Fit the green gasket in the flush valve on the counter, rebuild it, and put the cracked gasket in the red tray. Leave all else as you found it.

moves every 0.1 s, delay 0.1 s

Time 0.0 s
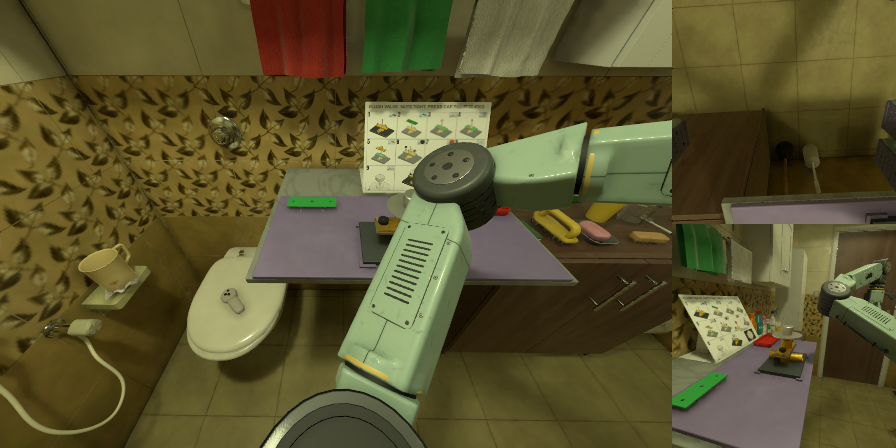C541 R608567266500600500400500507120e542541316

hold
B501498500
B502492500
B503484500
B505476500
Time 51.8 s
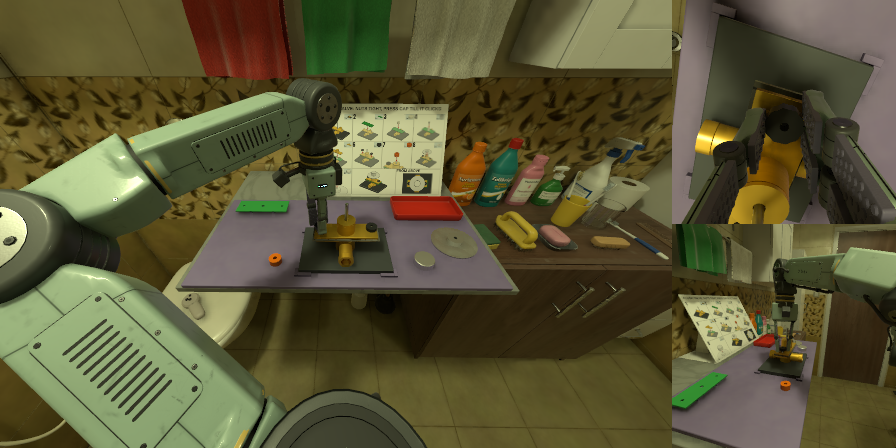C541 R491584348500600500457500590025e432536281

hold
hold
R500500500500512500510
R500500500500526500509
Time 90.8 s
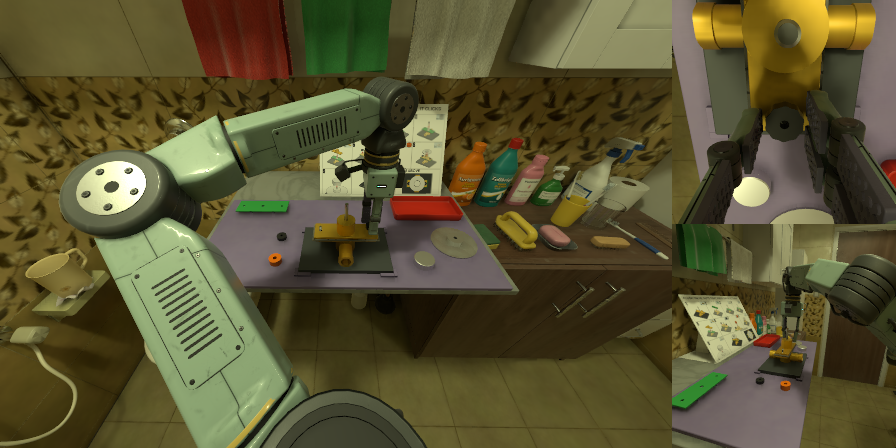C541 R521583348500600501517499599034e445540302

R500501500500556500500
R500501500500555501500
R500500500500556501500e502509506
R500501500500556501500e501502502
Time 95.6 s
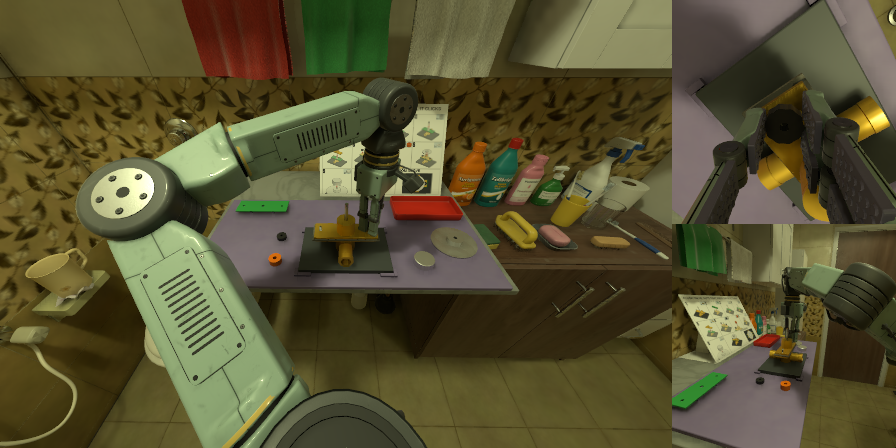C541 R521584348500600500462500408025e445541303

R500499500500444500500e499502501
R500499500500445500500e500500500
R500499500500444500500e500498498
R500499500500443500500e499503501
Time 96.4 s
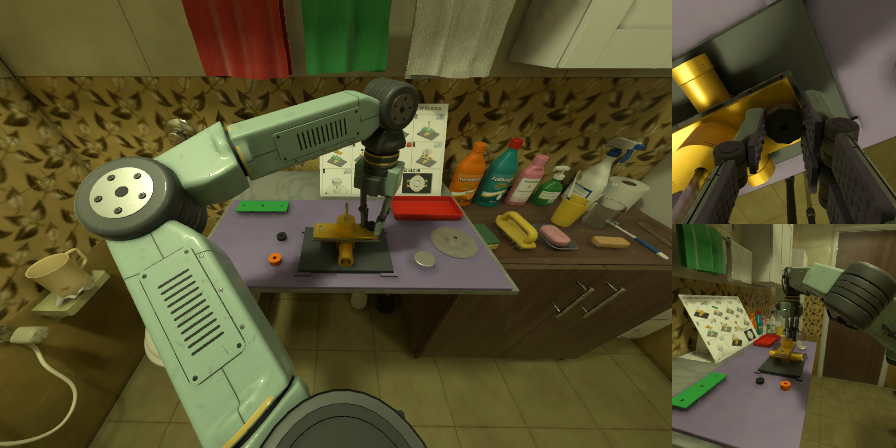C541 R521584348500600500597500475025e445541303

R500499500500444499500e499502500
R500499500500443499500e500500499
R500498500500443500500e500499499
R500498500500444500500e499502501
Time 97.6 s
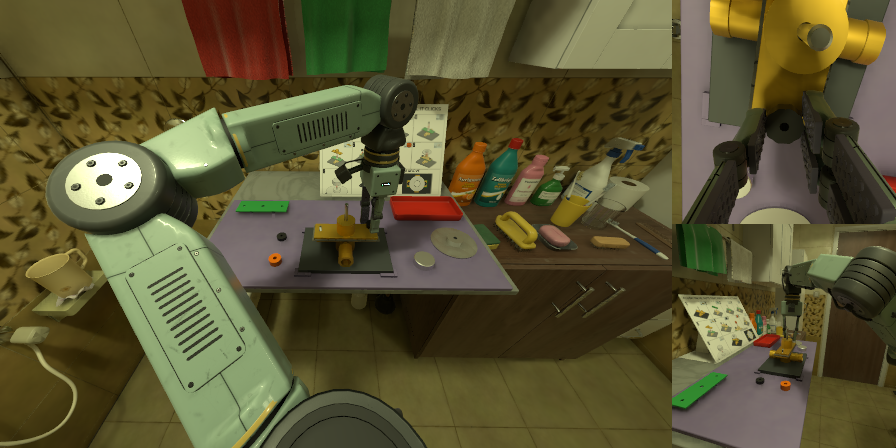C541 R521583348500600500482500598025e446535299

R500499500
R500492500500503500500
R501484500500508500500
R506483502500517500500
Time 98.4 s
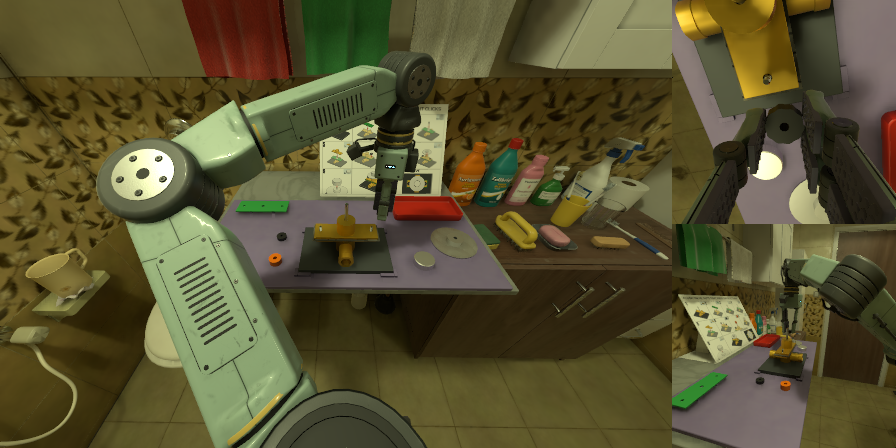C541 R530575352500600500538500592025e454538309

R529508513501547501500
R527512512501548500500
R523515510500548500500
R520520509500548500500
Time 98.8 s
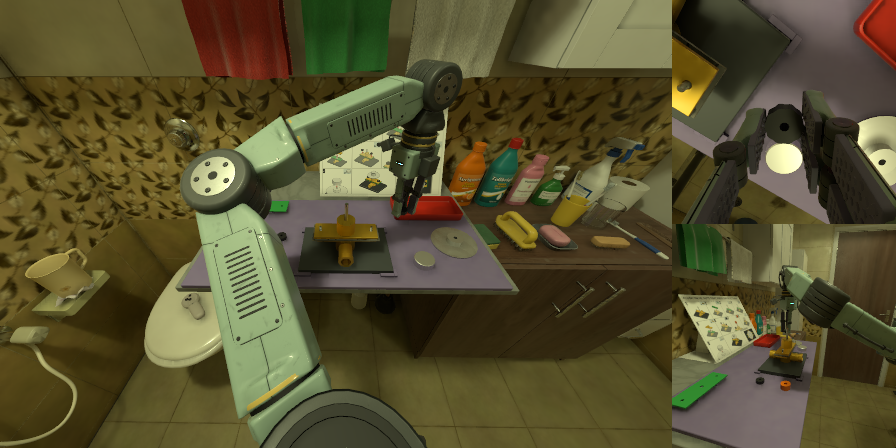C541 R542580357500600499590501545025e464547320

R518525508501548500500e511514511
R514530507501548499500e506514508
R509532504501546499500e501518507
R505530502500539500500e498509502
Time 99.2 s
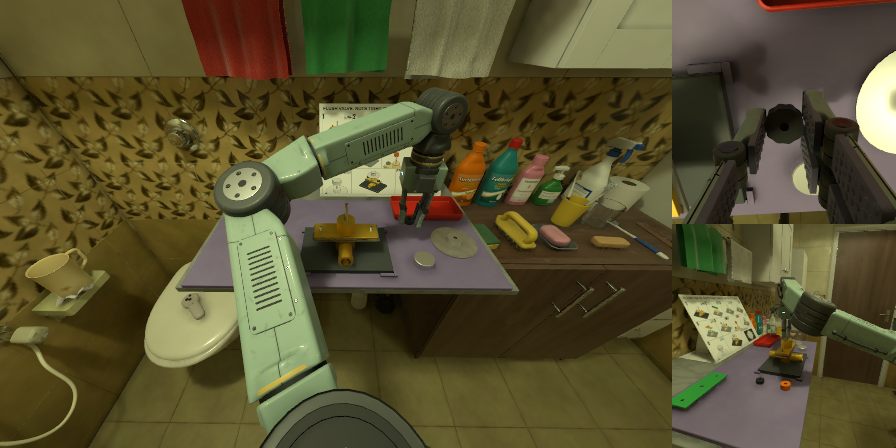C541 R548593360500600500597500475025e468554324

R503525501500530500500e497504500
R501518501500517499500
R500513500500506499500
R499507500
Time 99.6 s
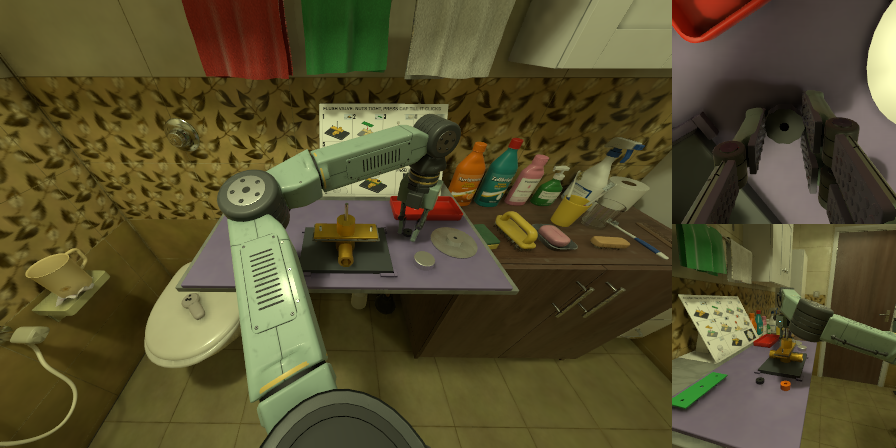C541 R549602360500600500585500448025e467556325

hold
hold
R500500500
R500500500500500500514
hold
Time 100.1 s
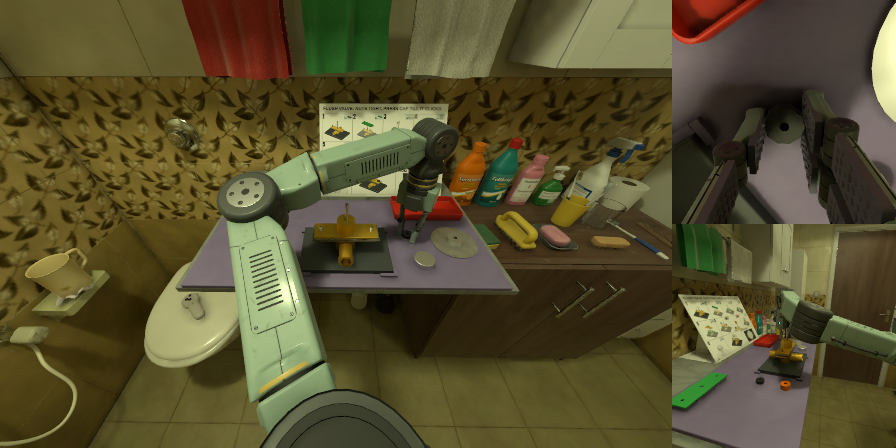C541 R548602361500600500585500448025e467557325

hold
hold
hold
hold
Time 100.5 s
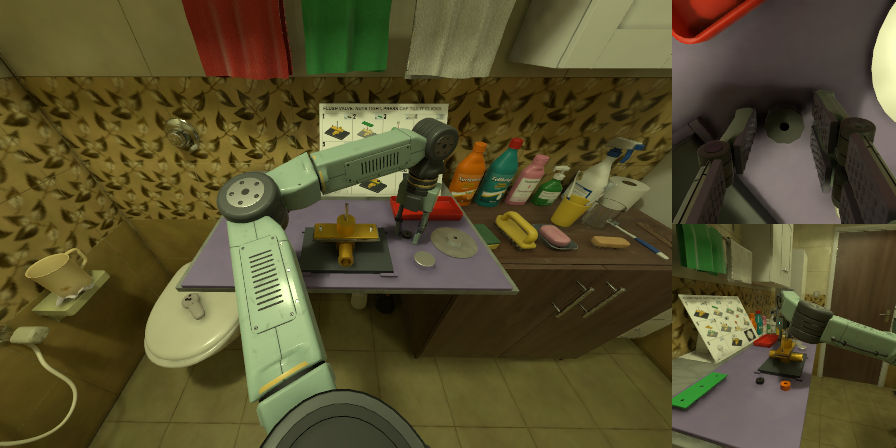C541 R548602361500600500585500448039e467557325

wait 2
R500487500500505501524
R500473500500510501500
R500460499500514500500
R497452498500519500500
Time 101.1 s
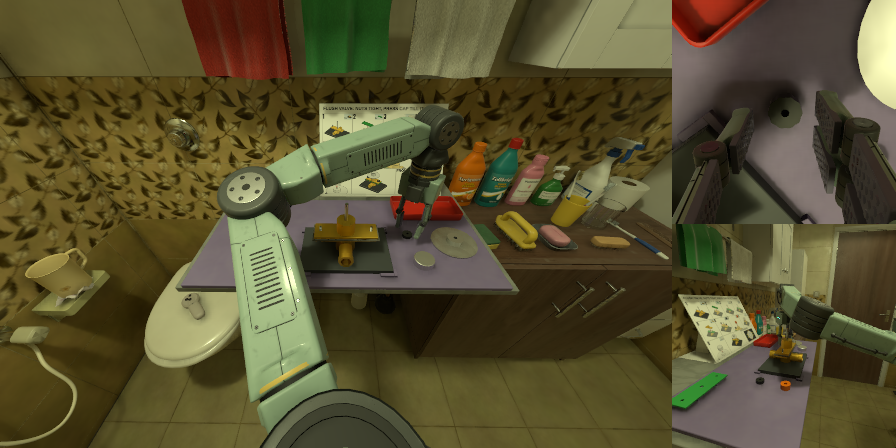C541 R548591360500600500578500437050e469552324

R491450497500522500500
R484453495500523500500
R474458492500525500500
R466465490500526501500e480483482
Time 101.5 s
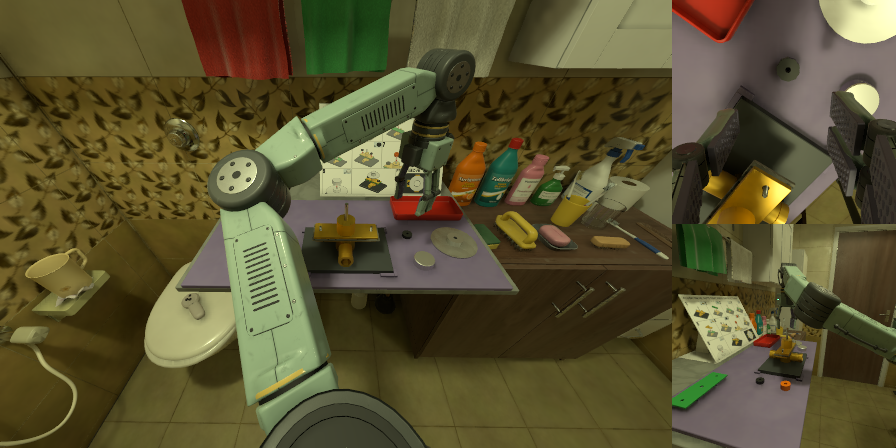C541 R541570358500600500551500414063e467545320

R459474487500525501500e472487479
R453482485500524501500e466497479
R451492485500522500500e463503477
R453498486499519500500e465501474
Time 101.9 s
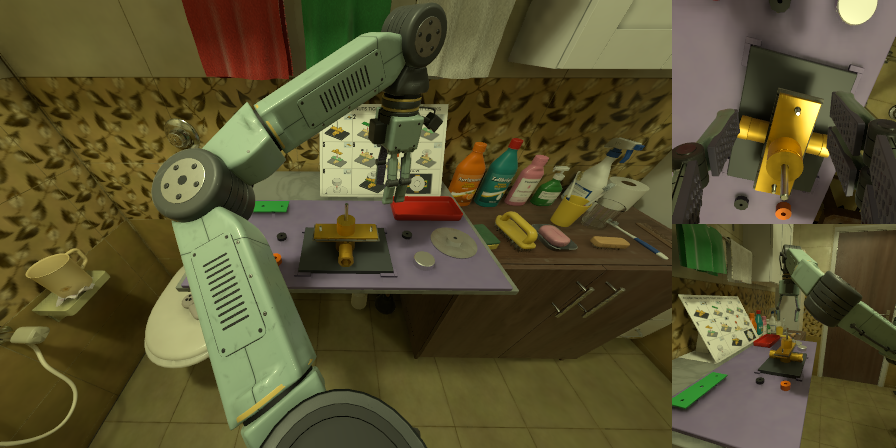C541 R522562352500600501516501401063e453543310

R462500488499515501500e472500476
R473500491499510501500e481500483
R487501496499505501500e491500492
hold
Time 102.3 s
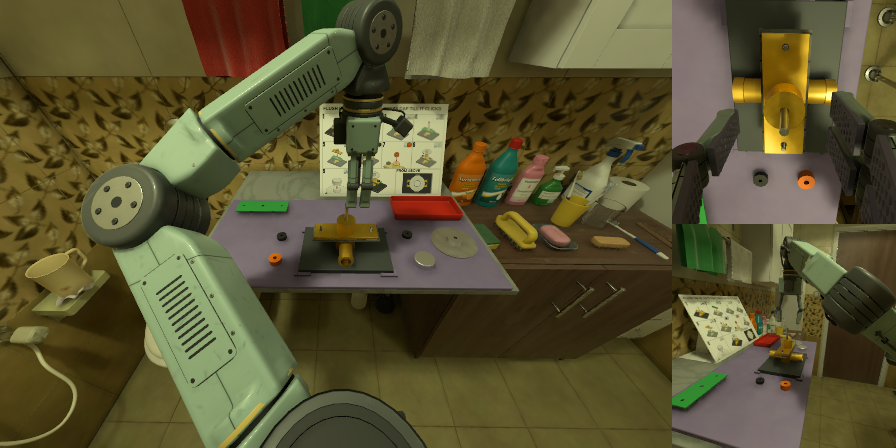C541 R510562348500600500500500400063e444543303

hold
hold
R496510500e494499493
R491521500e487499486
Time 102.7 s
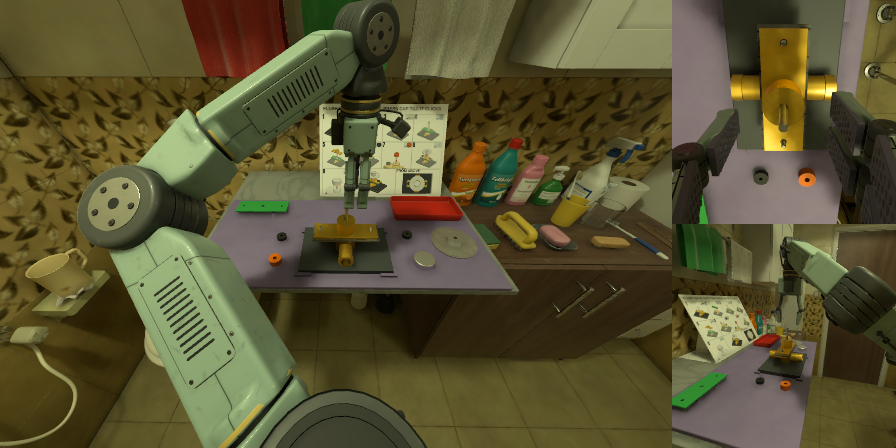C541 R509564348499600500500500400063e443543302

R490529500e485506488
R493532501
R497532501
R499527500
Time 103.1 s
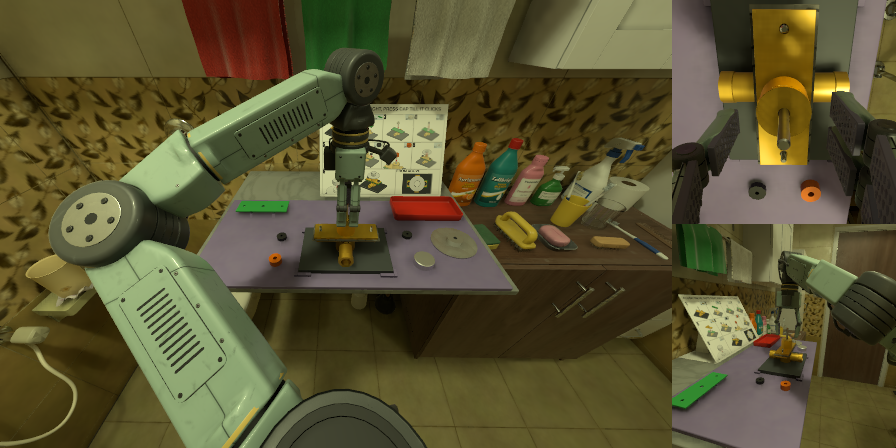C541 R506577348499600500500500400063e438547299

R500520500
R500513500
hold
hold
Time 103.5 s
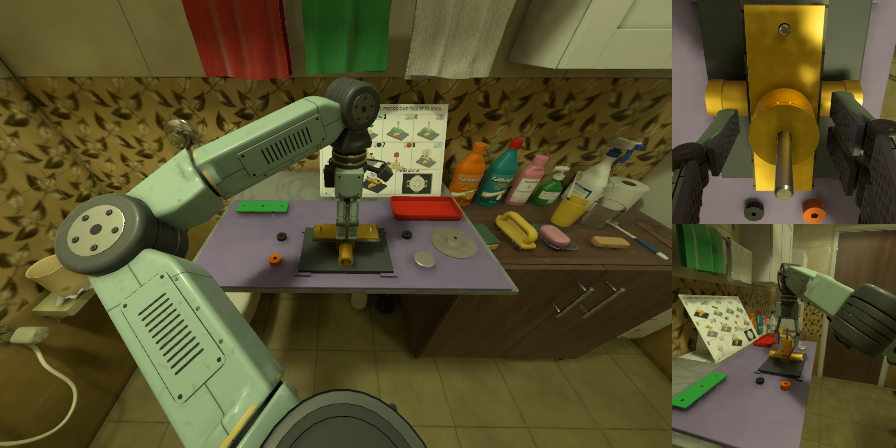C541 R506584348499600500500500400063e436550299

R500500500
hold
R500500500500500499463
hold
hold
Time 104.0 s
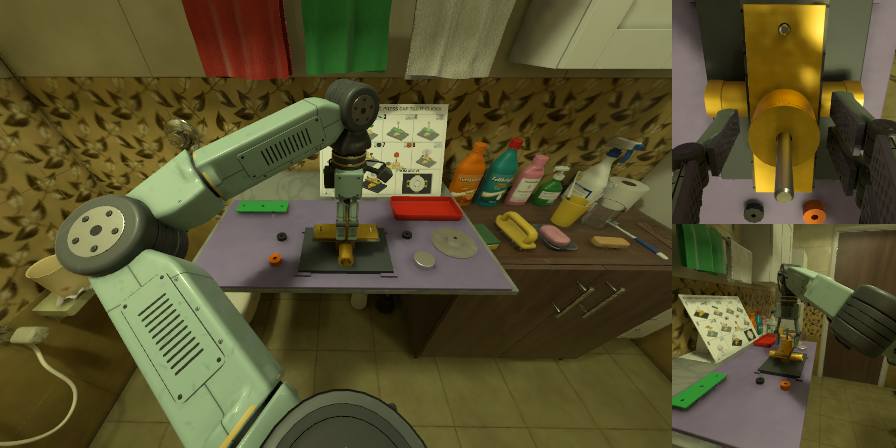C541 R506584348500600500500500400061e436551299

hold
hold
hold
hold
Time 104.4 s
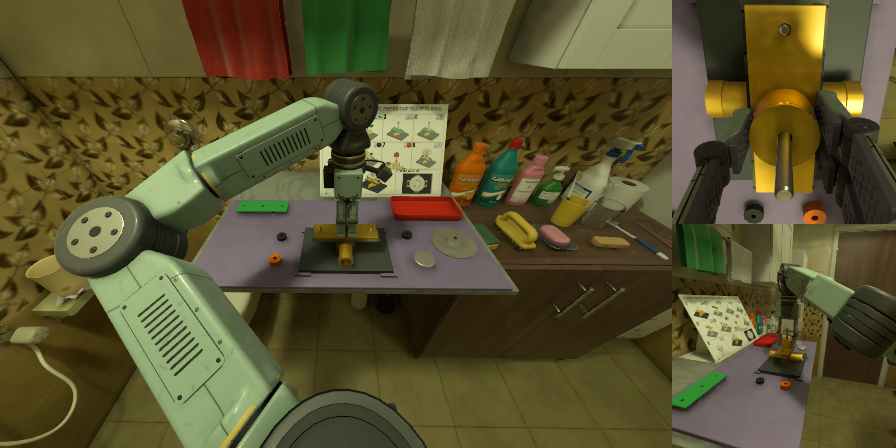C541 R506584348500600500500500400042e436551299

hold
hold
hold
R500492500
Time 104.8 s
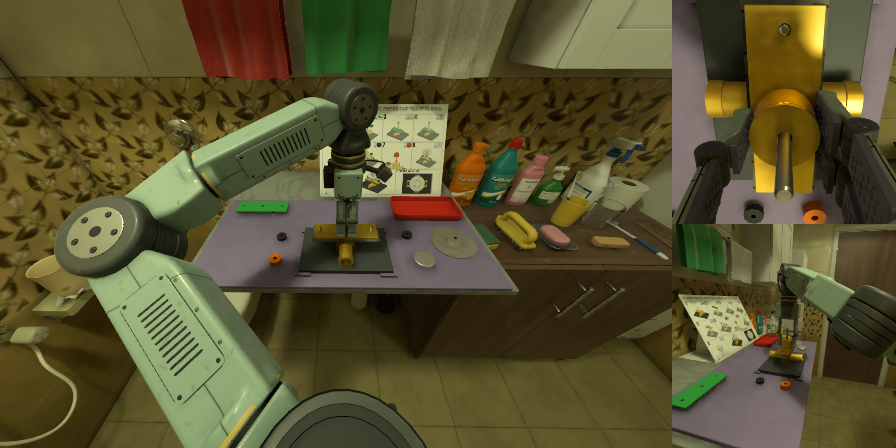C541 R506584348500600500500500400042e436551299

R500482500
R500471500
R501463499
R500455499
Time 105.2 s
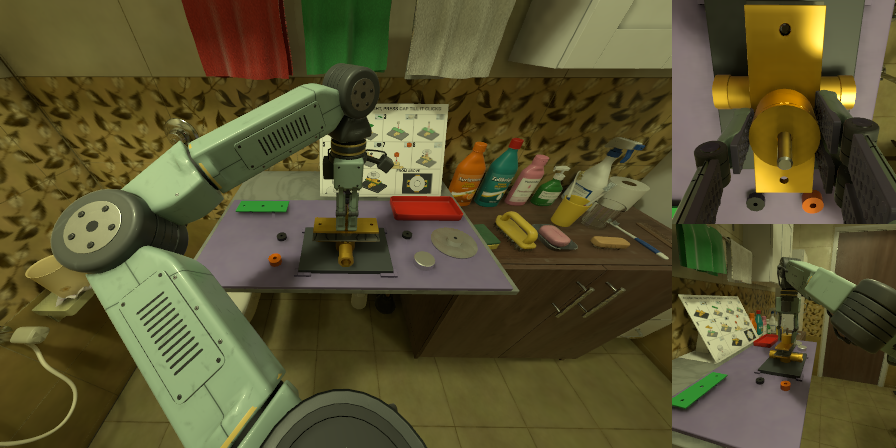C541 R506575348500600500500500400042e438545298

R500451500
R500456503
R501467508e516479500
R501479520e517483503
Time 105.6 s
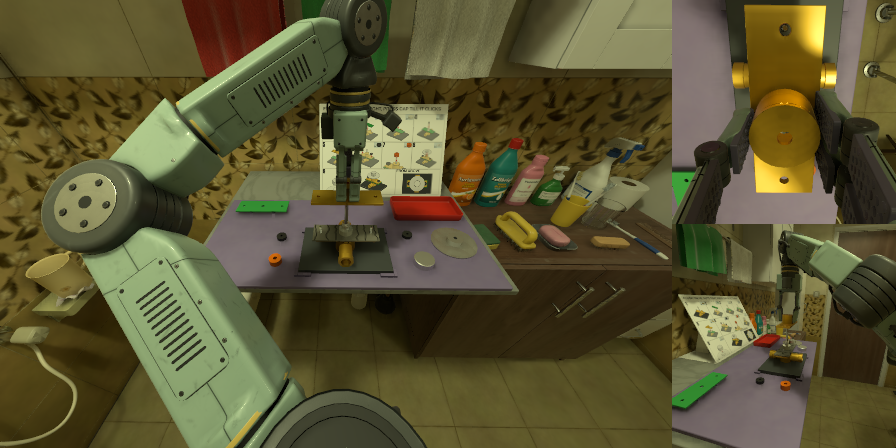C541 R506556349501600500500500400042e445536298

R500489532e519490510
R500497543e523495517
R500501549e526499521
R500509549e525504522
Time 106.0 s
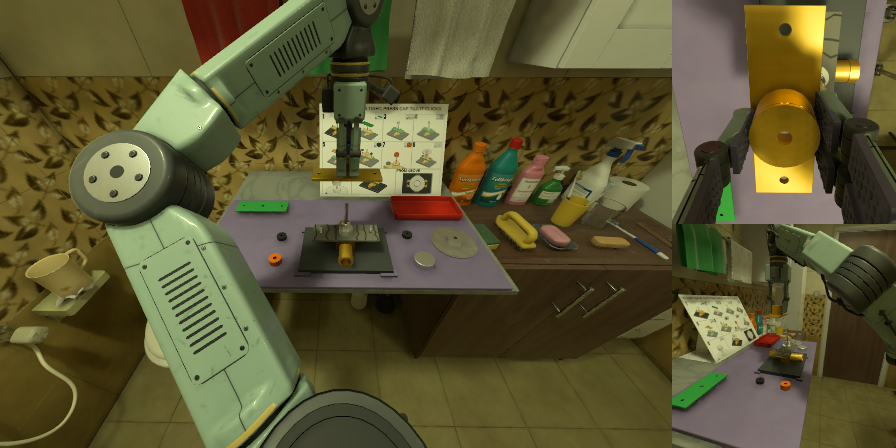C541 R506552364501600499500499400042e455533306

R500518544
R500530533
R500541523
R500547512
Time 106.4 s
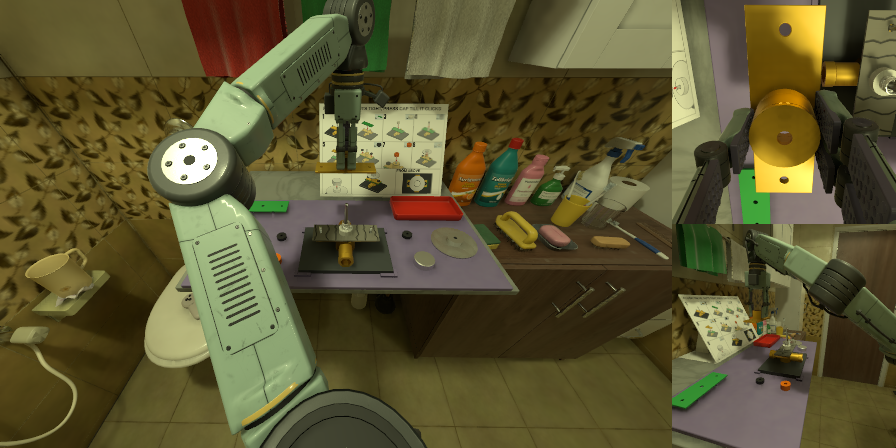C541 R506562381500600499500499400042e460539313

R500551504
R500551500501500500500
R499549499
R500542499
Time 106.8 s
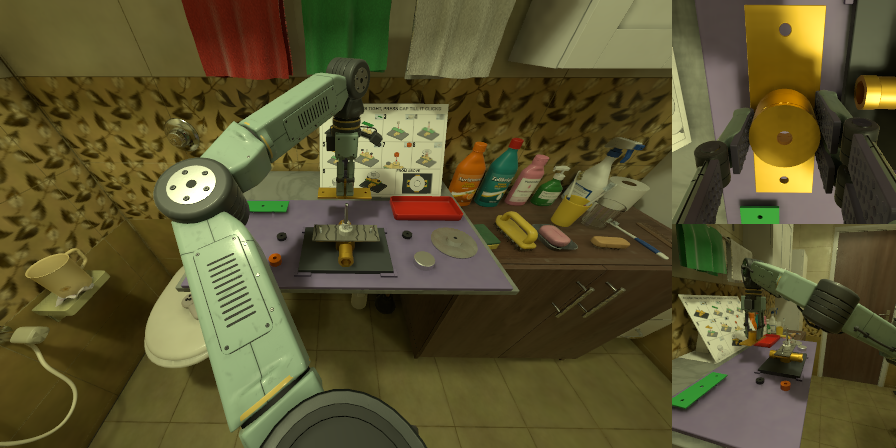C541 R506585383500600501500501400042e452550314

R500532500
R500521500
R500513499
R500505499
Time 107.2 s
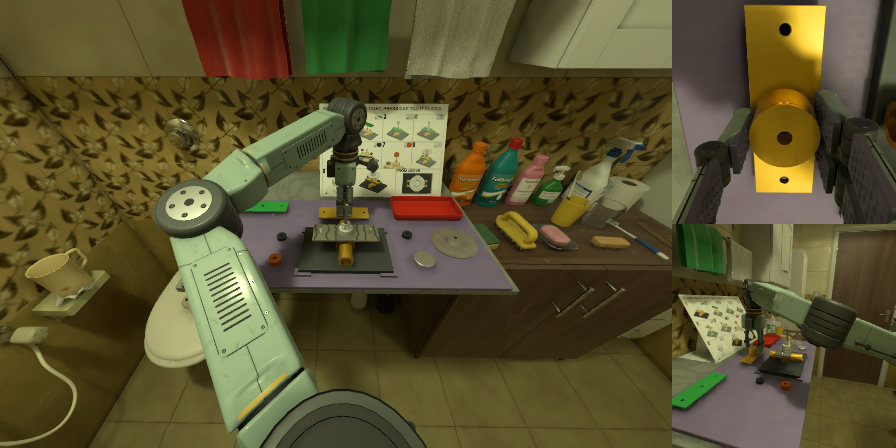C541 R506599383500600500500500400042e450555314

hold
hold
R500500500500500500513
hold
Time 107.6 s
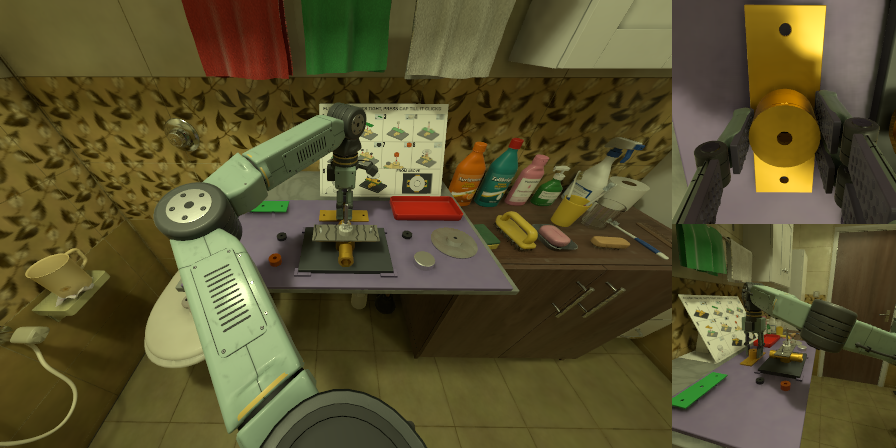C541 R506600383500600500500500400043e450556314

hold
hold
hold
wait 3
R500487500
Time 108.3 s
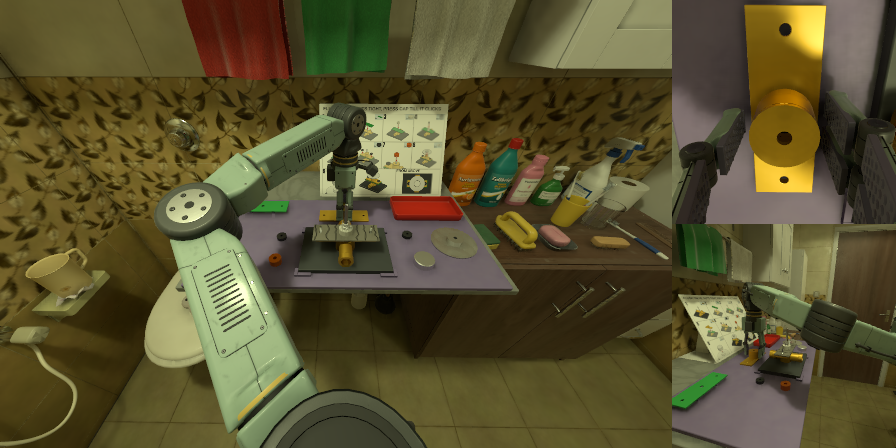C541 R506600383500600500500500400055e450556314

R500473500
R500461500
R500455499
R500450497
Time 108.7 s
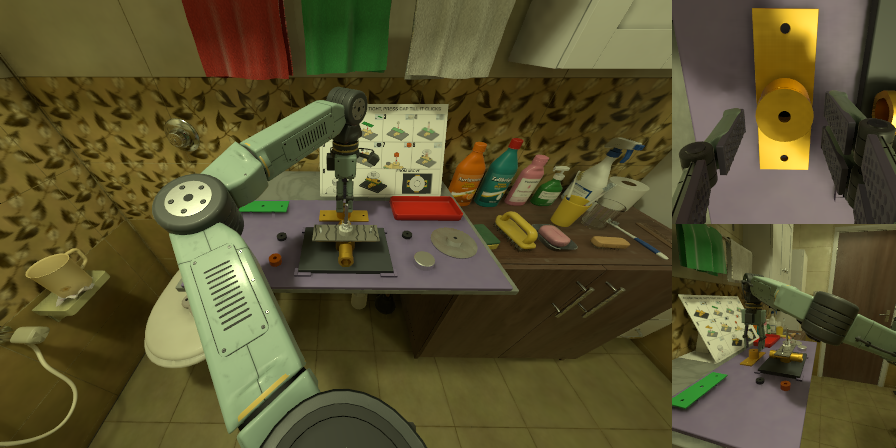C541 R506587383500600500500500400055e453548314

R500452492
R500458482
R500467472
R500477461
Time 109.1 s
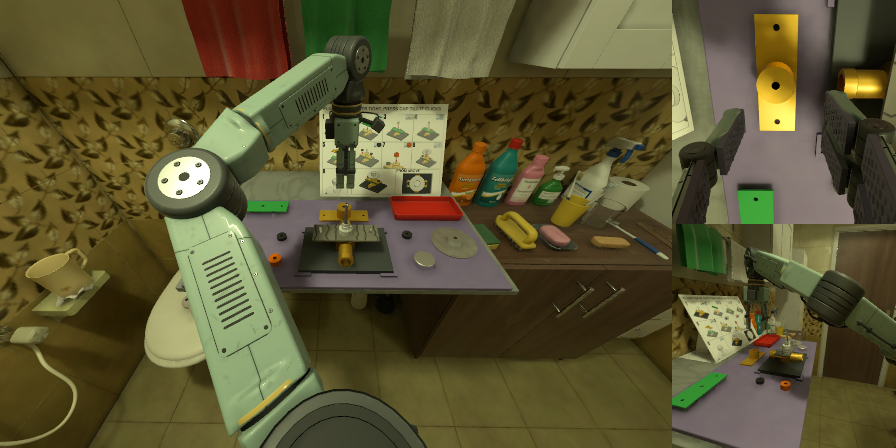C541 R506567377500600501500501400055e454539309

R500488455
R500495452
R499499453
R499501462
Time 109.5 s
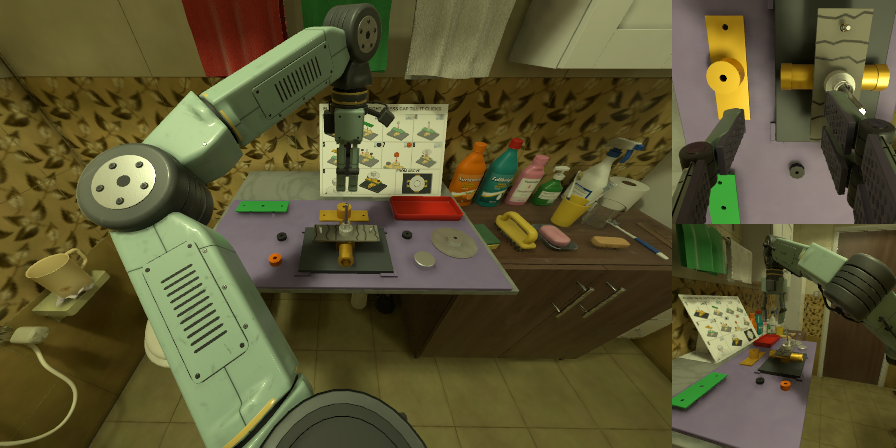C541 R506562358500600501500501400055e445537299

R500501474
R500501486498499500500
hold
R500501500499500500500
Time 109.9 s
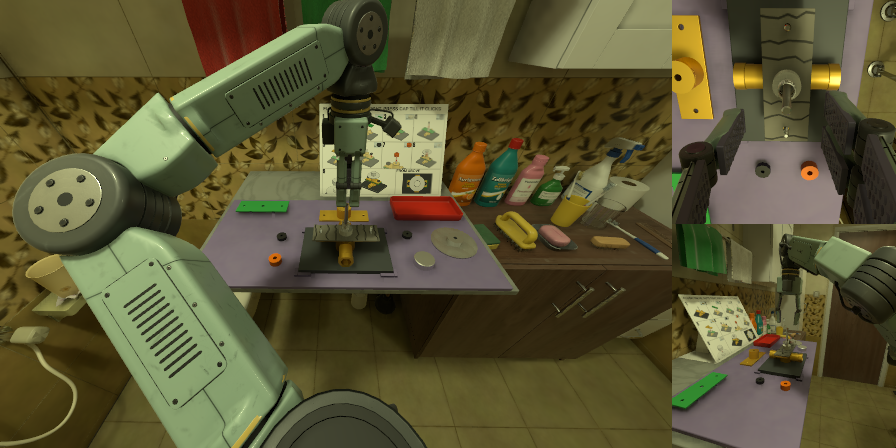C541 R506562348500600501501501400055e442536295

hold
R500502500500500500484
R500511500
R500521500
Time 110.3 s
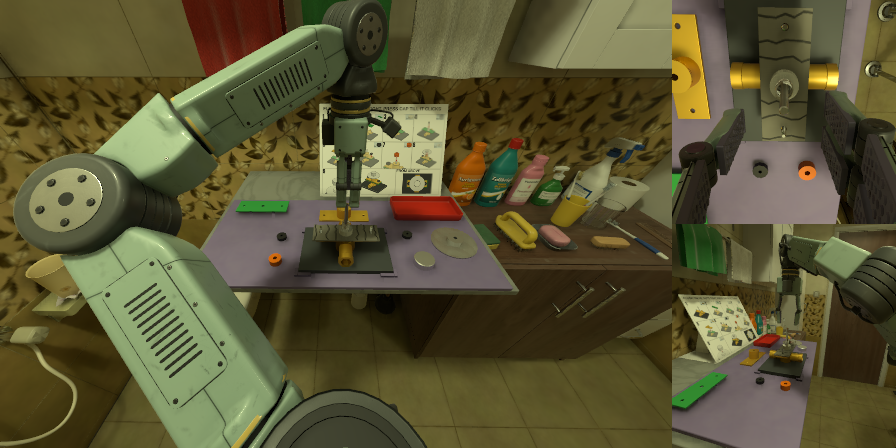C541 R506563348500600500500500400053e441537296

R500528501
R501531500
R500529500
R500525500
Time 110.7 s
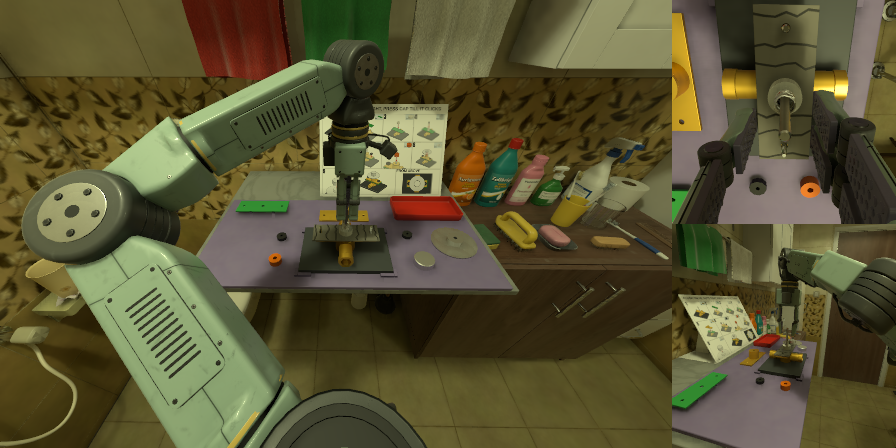C541 R506574348499600500500500400039e439542296

R500518500
R500512500
R500506500
hold
